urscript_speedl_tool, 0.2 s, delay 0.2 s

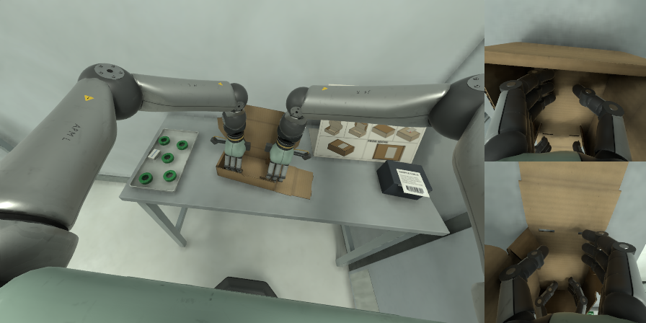R 124 578 425, -9 99 4, -16 2 -99, 53, tips 0 -36 145, 23 35 147, 0 35 147, -23 34 147. L -20 600 470, 2 100 -2, 31 1 95, 29, tips 0 21 143, 23 -25 145, 0 -26 145, -23 -23 146. Base. Camera 619, 0 78 63, 100 0 0

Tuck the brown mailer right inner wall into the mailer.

speedl(in_tool([-0.015, -0.005, 0.000, 0.00, 0.00, 0.00]), a=5) # right
rq_move(146) # right
set_thumb([0.000, 0.000, 0.000]) # right
set_index([0.000, 0.000, 0.000]) # right
set_middle([0.000, 0.000, 0.000]) # right
set_ring([0.000, 0.000, 0.000]) # right
speedl(in_tool([0.000, 0.000, 0.000, 0.00, 0.00, 0.00]), a=5) # left
rq_move(185) # left
set_thumb([0.000, 0.000, 0.000]) # left
set_index([0.000, 0.000, 0.000]) # left
set_middle([0.000, 0.000, 0.000]) # left
set_ring([0.000, 0.000, 0.000]) # left
set_base([0.000, 0.000, 0.00])
